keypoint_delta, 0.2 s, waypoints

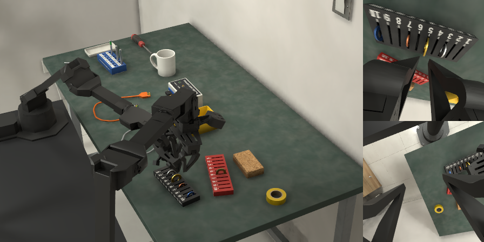R -41 1027 1320, -9 99 -4, -35 1 94, 66. L -65 1221 1535, 30 94 17, -51 1 86, 16. Camera 1292, -2 56 83, 100 4 0

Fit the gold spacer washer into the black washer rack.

R500500500500501500500500500 L500511500503499496498499504
